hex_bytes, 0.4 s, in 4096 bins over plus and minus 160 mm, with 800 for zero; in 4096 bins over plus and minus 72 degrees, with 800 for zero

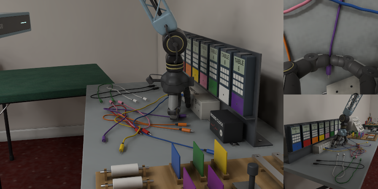R 114 403 1147, 3 99 12, 26 -12 96, 0, tips 0 -13 158, 30 106 171, 0 7 160, -30 105 171. Base. Camera 411, -1 27 96, 100 3 0

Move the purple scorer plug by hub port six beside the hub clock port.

800800800800800800D9680072283C8008B278180093885F8008DA75F800800800
